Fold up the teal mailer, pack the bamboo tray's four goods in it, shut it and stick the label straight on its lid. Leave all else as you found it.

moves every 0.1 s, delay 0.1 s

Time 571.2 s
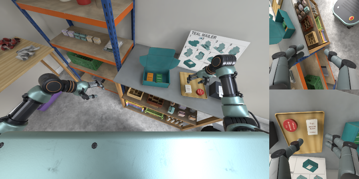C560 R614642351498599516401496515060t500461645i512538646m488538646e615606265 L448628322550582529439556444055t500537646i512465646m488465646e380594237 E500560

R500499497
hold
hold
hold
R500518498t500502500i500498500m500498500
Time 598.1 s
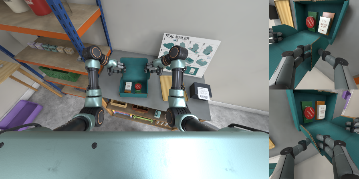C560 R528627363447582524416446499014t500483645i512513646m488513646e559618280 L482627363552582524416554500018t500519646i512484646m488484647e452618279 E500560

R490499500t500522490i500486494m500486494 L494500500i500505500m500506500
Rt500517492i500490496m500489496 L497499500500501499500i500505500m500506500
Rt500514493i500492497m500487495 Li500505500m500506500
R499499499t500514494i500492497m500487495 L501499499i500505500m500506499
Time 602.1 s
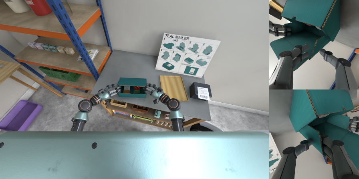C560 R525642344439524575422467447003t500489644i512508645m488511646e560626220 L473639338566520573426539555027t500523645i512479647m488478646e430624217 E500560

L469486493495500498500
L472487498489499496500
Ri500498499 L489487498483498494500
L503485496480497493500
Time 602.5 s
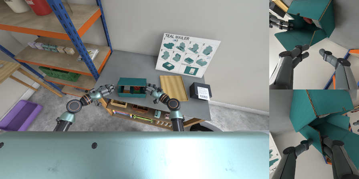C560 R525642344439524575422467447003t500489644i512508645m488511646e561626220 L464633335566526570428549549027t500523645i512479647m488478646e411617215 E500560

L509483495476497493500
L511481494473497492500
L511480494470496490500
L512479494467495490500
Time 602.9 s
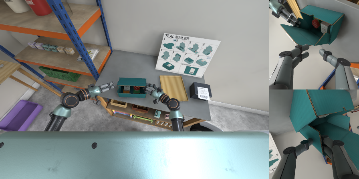C560 R525642344439524575422467447004t500489645i512509645m488511646e560626220 L467626332567543560433571524027t500523645i512479647m488478646e404615221 E500560

L513478494466496490500
L513478493465496489500
L513478493465496489500
L513478493465496489500
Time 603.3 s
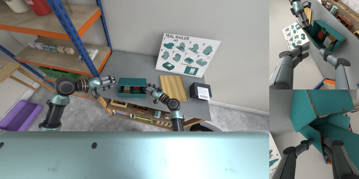C560 R525642344439524575422467447004t500489645i512509645m488511646e560626220 L472617329572557539446582480027t500523645i512479647m488478646e406619237 E500560

L514480493466496489500
L515482493467496490500
L519488494470496490500
L527499496474497492500
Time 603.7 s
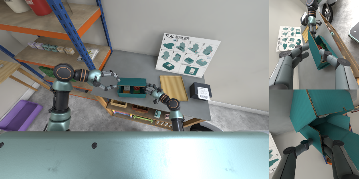C560 R525642343439524575422467447004t500489645i512509645m488511646e560626220 L478609326580558515461569439027t500523645i512479647m488478646e416622254 E500560

L533510497482498495500
L536519498491499497500
L530521499
L516511499
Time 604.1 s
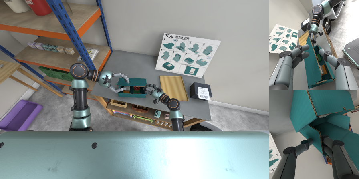C560 R525642343439524575422467447004t500489645i512509645m488511646e560626220 L492615325584554504468556424027t500523645i512479647m488478646e439627257 E500560

hold
hold
hold
hold
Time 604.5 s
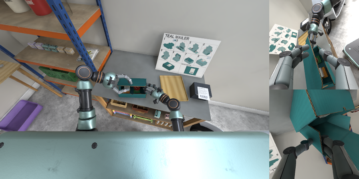C560 R525642343439524575422467447004t500489645i512509645m488511646e560626220 L495617325584554504467556424027t500523645i512479647m488478646e447627256 E500560

L500499500
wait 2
Ri500499499m500496498 L500504501t500498500i500503500m500502500
Ri500499500m500498499 L500508503500499500500t500496500i500505500m500504500
Ri500501500m500501500 L499510503500498500500t500496500i500505500
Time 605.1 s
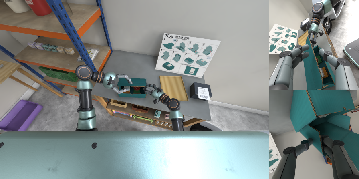C560 R525642343439524575422467447004t500489645i512509645m488511646e560626220 L495617326584554504467556424026t500522645i512479647m488479646e446627256 E500560

R499500499t500498500i500502500m500502500 L499510503500498500500t500496500i500505500m500504500
Rt500496500i500503500m500503500 L500506501t500496500m500504500
R499499500t500495500i500504500m500504500 Lt500496499i500504499
Rt500487500i500512501m500510500 L500500499t500490497i500508497m500507498
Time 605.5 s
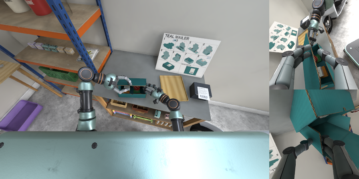C560 R525643343439524575422467447008t500487645i512511645m488513646e560626220 L494621327584554506469556423016t500517645i512485647m488483646e446628254 E500560

R499497498t500480500i500520501m500518500 Lt500488494i500510495m500510496
R499491490t500475500i500527501m500523500 Lt500492496i500507497m500508497
R499485481t500473500i500528501m500527500 Lt500506503i500495502m500499501
R501481476t500480500i500522500m500522500 Lt500509505
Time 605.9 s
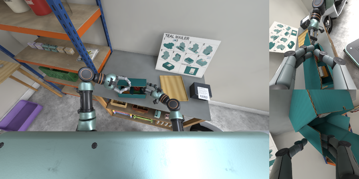C560 R525641342439524575422467447042t500469645i512528646m488529646e559626218 L494621327584554506469556423000t500507641i512494643m488488645e446628254 E500560

R506481478 Lt500510505m500497502
R522487486 L500499499t500504502m500498502
R537493495499499501500t500498500i500503500 Lt500501500
R537496505490499502500 Lt500499499
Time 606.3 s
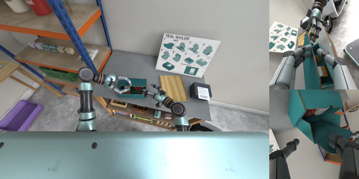C560 R529634334439524575422467447083t500450645i512549646m488550647e566623211 L495621327584554506469556423014t500517646i512487646m488485647e447628254 E500560

R527496514481499503500 Lm500501499
R518496520474499504500
R512498523468500505500 Lm500502499
R509498525466500505500 Lm500502499
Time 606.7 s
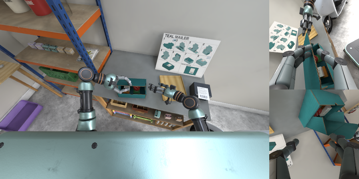C560 R541633339436539566425452455084t500449645i512550647m488550646e592622223 L494621328584554506469556423013t500516645i512486646m488484647e445628254 E500560

R508497526465499504500
R505497528466497503500 L500504495
R499495531467494502500 L499513489502500500500m500502499
R487491532475489500500 L498521484
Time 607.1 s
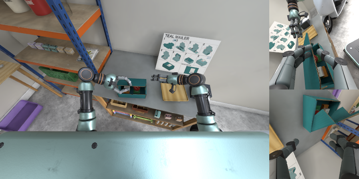C560 R544633350432562538429432485084t500449645i512550647m488550646e592623253 L494622327584554506469556423013t500516645i512486646m488485647e446628253 E500560

R468485532489480496500 L498524483502500500500
R454485529500475495500 L499525484
R448490525505476495500 L499527485
R452501517506482495500 L499526488
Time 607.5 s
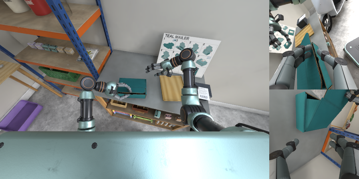C560 R533629363429570506430431481085t500449645i512550647m488550646e573615284 L494632320584554508469558425013t500516645i512486646m488485646e446629241 E500560

R460515507504490497500 L499522491501500501500
R467526501502497499500 L500519493m500503499
R471530499 L501518495501500500500
R472529498502500500500 L500519495502500500500
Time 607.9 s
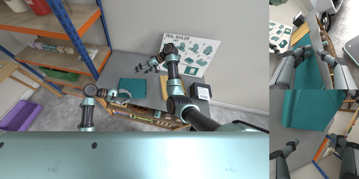C560 R515635367432573497432435465085t500449645i512550647m488550646e558610291 L494642317583555508469559426013t500516645i512486646m488485646e446629234 E500560

R477524495503498500500 L500519496503500500500m500503500
R483515493504496500500 L500519496506501501500
R489508491505494500500 L500519496514503503500m500503500
R494502491507493500500 L499518498522506504500
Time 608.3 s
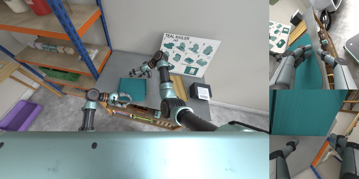C560 R505645366432573497434437460085t500449645i512550647m488550646e551611288 L494651315583554511468563429013t500516645i512486646m488485647e446629230 E500560

R497501491510490501500 L499516500526508504500
R498502493512488501500 L499515502527509504500
R498503494512487501500 L499515504528510505500
R498503494512487501500 L499515505528510504500
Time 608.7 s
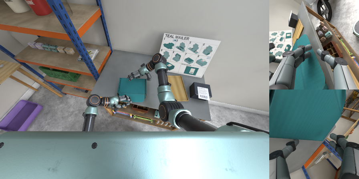C560 R503647363432573497441443443085t500449645i512550647m488550646e549613286 L493657316582553521458581460013t500516645i512486646m488484647e446628224 E500560

R499503494512486501500 L500515507529509500500m500505499
R499503494512487501500 L500513507524506498500
R499503493512487501500 L500507504513503499500m500508498
R499502494510489501500 L500503501m500509497
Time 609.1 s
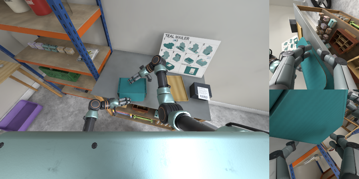C560 R502648360431573497455454423085t500449645i512550647m488550646e549614283 L493663319585543531455589500015t500516645i512486646m488482648e444627222 E500560

R499501496505494501500
Rt500501501 Lm500510496
R500499499500500500500 Lm500511496
Lm500512496
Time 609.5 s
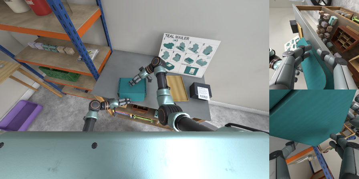C560 R501649359431572496464461415086t500447645i512550647m488550646e548615282 L493663319585542532455589504015t500516645i512486646m488482648e443627222 E500560

L501499500498499500500t500496500i500504500m500506498
R500500499500499501500t500502500 L502497499493496498500m500504498
L502496500t500496500i500504500m500503499
R499500498501498501500t500503500 L501497502506502503500t500496500i500504500m500502499
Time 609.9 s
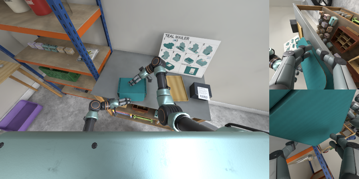C560 R501649359430572496465461415086t500447646i512550647m488550646e548615282 L493663319585542532456590500011t500513645i512488646m488482647e444627221 E500560

L500497503515507506500t500496500i500504500
R499500498501498501500t500504500 L500498503516508506500t500496500i500504500
R499499498500500500500 L500495504512506505500t500496500i500505500m500501500
R500498500496504499500t500505500 L500488506508504503500t500499499i500501499m500502499
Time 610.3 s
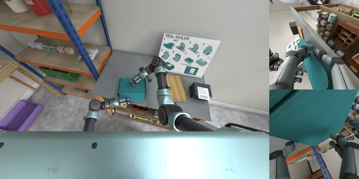C560 R501649358430571496467462413087t500446646i512550647m488550646e549615282 L493662319585542532451586516004t500509645i512493646m488482647e444627221 E500560

R500496501492508499500 L501482507505502501500t500497498i500502499m500505499
R500495503490511499500t500505500 L501480507t500497498
R500495503489512498500t500506500 L501480507t500496499i500502500m500506499
R500496502488512498500t500508500 L501480508t500495498i500503499
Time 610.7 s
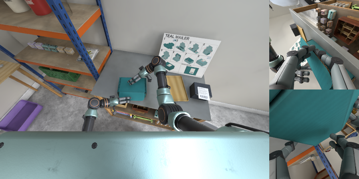C560 R501648360430572496458455421088t500445645i512550647m488550646e548615283 L493657321585542532450583524000t500507644i512496645m488484646e444627223 E500560

R501496502487513499500 L501480510501500500500m500506498
R502496502487513499500t500510501 L501481512502500501500t500494498i500504499m500507498
R502496502488513499500t500512501 L501483514504501502500t500494497i500504498
R502496502488512499500t500513501 L501485516509504503500t500493497i500504498m500509497
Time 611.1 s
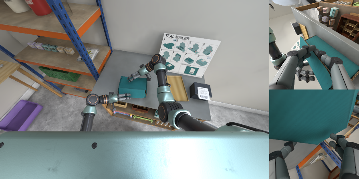C560 R502647362432573497444445438090t500443645i512550647m488550646e549613285 L493650324585542532449582526000t500506644i512496645m488484647e443628226 E500560

R501497501490510500500t500515501 L501490515511505504500t500492496i500505498m500510497
Rt500516501 L501494510507502503500m500511496
R499499496497502500500t500517501 Lt500491496i500505498m500513496
Rt500517500 Lt500490495i500505497
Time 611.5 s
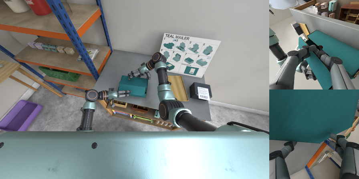C560 R503646364432573498437439452090t500444645i512550647m488550646e549612287 L493646328585541532448577538000t500505644i512498644m488482646e443629230 E500560

Rt500517500 Li500506498
Rt500517500 L501500504502499501500t500489494i500506497
Rt500517500 L501501507508499500500i500507497m500515496
Rt500517500 L502501510514499499500t500488493m500516495
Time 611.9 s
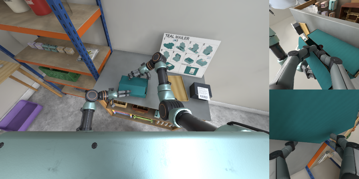C560 R503646364432574497436440452087t500446645i512550647m488550646e549612287 L493645329585540533449576540000t500504644i512499644m488482646e443628230 E500560

Rt500517500 L503501511516499499500t500487493i500508496m500517495
L503502510516499499500
L502503510515499499500t500486492i500509495m500518494
Rt500515499 L502503511515498499500t500485491m500519494
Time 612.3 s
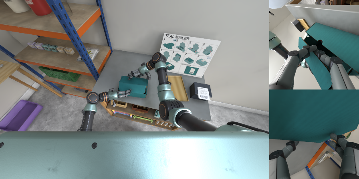C560 R503646364432573497436439452085t500449646i512551646m488550646e549612287 L494646332587529540452566557000t500504644i512499644m488481646e443628228 E500560

L502502511516498499500i500510495
Ri500499500 L502502509513499499500t500484491i500510495m500520494
Rt500512499 L502501506507499501500t500484490m500521493
Rt500511499i500498500
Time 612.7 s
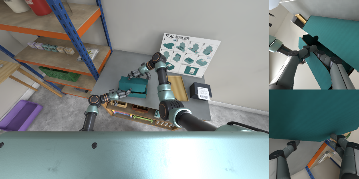C560 R503646364432573497437439452082t500452646i512552646m488550646e549612287 L494647335588515546454554571000t500503643i512499644m488481646e443628229 E500560

Rt500510499 L501499503499498502500
Rt500509500i500497501
L501499503497499501500t500486491i500509495m500519494
R499499496498500500500t500508500 L501499503493500500500t500496497i500500499m500513497
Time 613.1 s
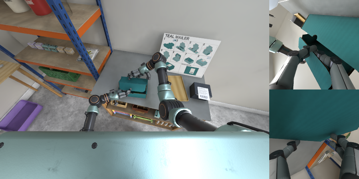C560 R502646364432573497437439453082t500452645i512552646m488550646e549612287 L494647336588514546454552572000t500503643i512499644m488481646e443628229 E500560

R499499497497500500500t500508500 L501498503490501500500t500511501i500486502m500503500
R499499497497501500500t500507500 L500498503489501500500t500516502i500482502m500498500
R499499497497501500500i500498500 L501497503489501500500t500519502i500480503
R499498498t500506500i500498500 L501496502489502499500t500513502i500484502m500499500
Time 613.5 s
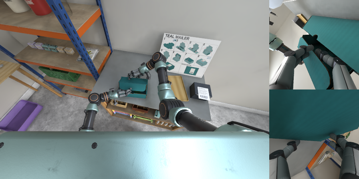C560 R502646364431573495437437454081t500452646i512550647m488550646e550611288 L494647336589518542457561566014t500514645i512488645m488478647e442629231 E500560

R500498498497500500500t500505500 L501496501489502499500t500505501i500493501
Rt500504500 L500496501487501502500i500498500m500503500
R500499499498500500500t500503500i500500499 L500496501486500503500t500499500i500501500
R500498499498500500500t500502500i500501499 L500496501485500504500m500505499
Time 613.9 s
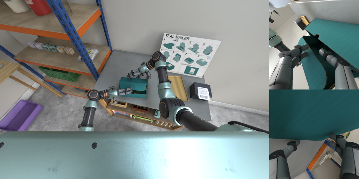C560 R502646364431572493437436456080t500452646i512549647m488550646e550611289 L494646336590526536458572555029t500522646i512478647m488475647e442629235 E500560

R500498498498500500500t500501500i500502500 L499496501485499504500m500506499
R500499499498501500500t500501500 L499495501485499505500i500501500m500507499
Rt500501500 L500496499486499504500m500508499
R500499498500500500500 L501497499485497503500m500509498
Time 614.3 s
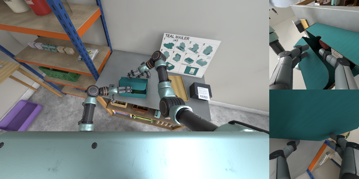C560 R502646364431572492437435458083t500451646i512551647m488550646e550610290 L493645336588538530453579539028t500522646i512479647m488476647e442629238 E500560

R500500497502500500500t500501500 L501499498485496503500
R500500497t500501500 L501499497485496503500m500509498
R500500497502500500500t500500501 L501498497485495503500
R500500497502500500500t500499500 L501498498485495503500
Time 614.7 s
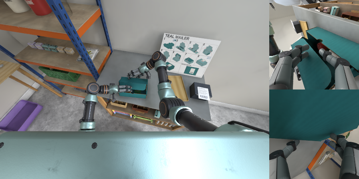C560 R502646364431572493437436456083t500450646i512551647m488550646e550610289 L494645334585546525449583520027t500522646i512479647m488478647e444629241 E500560

R500501497502501499500 L501498498485495502500m500508498
L501498499487495500500
R500500498501500500500 L501498499487495498500
R500500498 L501498500487495498500
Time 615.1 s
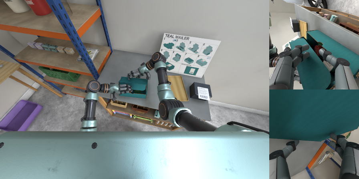C560 R502646364432573496436438454084t500449646i512551647m488550646e549612287 L494645333583552521447585499025t500522646i512479647m488481646e446629243 E500560

L501497500487496498500m500504499
R500500498 L502497500487496498500m500503499
R500500498500500500500t500499500 L501497500489496499500m500501499
L501498500
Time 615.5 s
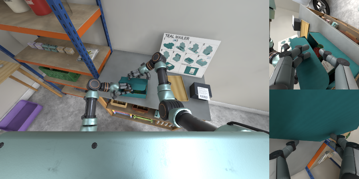C560 R502646364432573496437438453085t500449645i512551647m488550646e549612287 L494644333583553516450585481024t500522646i512479647m488483646e446629245 E500560

L501498500498499500500m500499500
Lm500498501
Lm500497501
R500500498500500500500 L500499500499498499500m500496501
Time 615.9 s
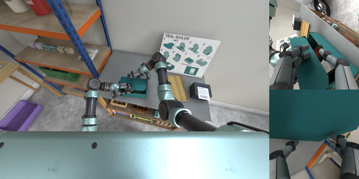C560 R502646364432573496437438453086t500448645i512551647m488550646e549612287 L495644333583553515450584478024t500522646i512479647m488484645e447629246 E500560

R500500498501499500500t500501500 L501501499497495499500m500495501
R499500497502498499500 L502502498496493499500m500495502
R499501497503497499500i500499499 L503502497495491499500m500495502
R499501496503496500500 L502503497496492499500m500495502
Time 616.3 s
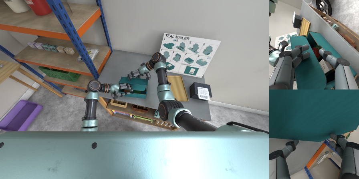C560 R502646363432573497437440450086t500448645i512550647m488550646e549612286 L495645332583553519453583471025t500522646i512479647m488482646e447629243 E500560

R499501496504495500500 L502505497497494499500m500495502
R499502496505494500500 L502506498497495499500
R498502495506494500500 L502506498497495500500m500495501
R499502495505494500500t500502500i500500501 L501507498498496500500
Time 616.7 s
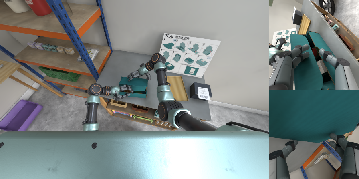C560 R502646363432573497441443442086t500447645i512550646m488550646e548612286 L495648331581553524457582463026t500522646i512479647m488479647e449629239 E500560

R499503495505494500500i500501501 L500507499
R499503495505494500500t500504500 L500507499
R498503495505494500500 L500506500499499500500
R499503496504494500500 L500505501
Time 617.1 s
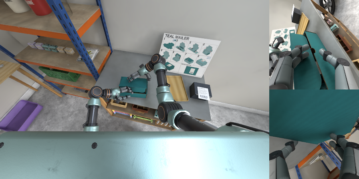C560 R501647362432574497447448433087t500446645i512551647m488550646e548613285 L495652329581553525458582461026t500522646i512479647m488478647e449629236 E500560

R499502496t500505501 Lm500497501
hold
Rt500506501
Rt500507501 Lm500498500
R499502497501498500500 L501499501
R498503498503494500500 L500499500
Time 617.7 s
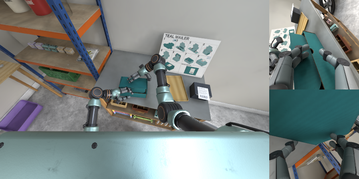C560 R501647361433574497449450430088t500446645i512551647m488550646e548613285 L495653329581553526458582461026t500522646i512479647m488478647e449629235 E500560

R498503498505492500500t500507500 L500499498
R499503497505492500500t500506500 L500498496
R500504495505493501500i500498500 L499496493m500496501
R500503495505494501500 L499494489
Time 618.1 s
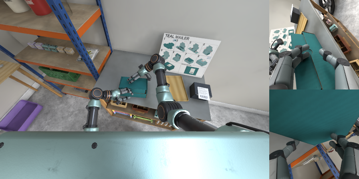C560 R501648361433574495456454423084t500450646i512552646m488550646e548613285 L495653328581553526458582461026t500522646i512479647m488480646e450629233 E500560

R500502497504495500500t500502500i500496500 L499494488
R500501498i500496501 Lm500501500
Rt500499500i500496501 Lm500502500
Ri500496501
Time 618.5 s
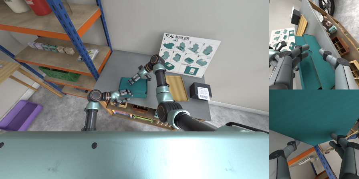C560 R500649360432573494462458418082t500452646i512552646m488550646e548613285 L495652324581553526458582460027t500522646i512479647m488477647e449628230 E500560

R501500499501500500500t500498500
hold
Rt500498500i500495500
R501502499t500498500 L497496500501502501500
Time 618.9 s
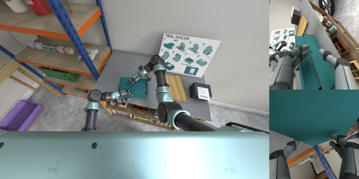C560 R500649360432573494462458418083t500451646i512552647m488550646e548613285 L495652324581553525458582460026t500522646i512479647m488478647e449628230 E500560

R501506500 L489487504504507505500
R501510501 L483479508506511508500
R501511501 L480476510507513510500
R501511501 L480476510507513510500
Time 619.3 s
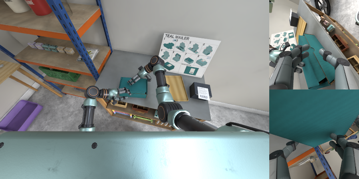C560 R500651361432573494462458418085t500449646i512551647m488550646e548613285 L490647326579557521450581469026t500522646i512479647m488479647e444629236 E500560

R500510501 L480476509507513509500
R500508500 L484480507506511508500
Ri500495500 L491489503504506505500
L498496500501502501500
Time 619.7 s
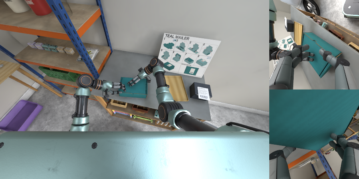C560 R500655361432573494462458418085t500449646i512552646m488550646e549613285 L482638330574566513435575487026t500522646i512479647m488479647e436628248 E500560

R500501499i500494501
hold
Ri500493501
hold
hold
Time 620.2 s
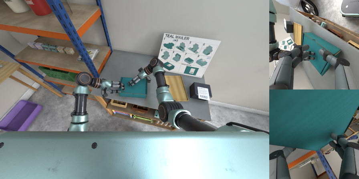C560 R500655361432573494462458418085t500449646i512552646m488550646e549613285 L481637330573567512434574489026t500522646i512479647m488479647e435628249 E500560

hold
Ri500492501
L501500499
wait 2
Ri500491500
Rt500502500i500492500m500497500 L499499499t500497499i500502500m500504499
R500492500t500510500i500488500m500489500 L486496496498495502500t500494500i500505500m500506500
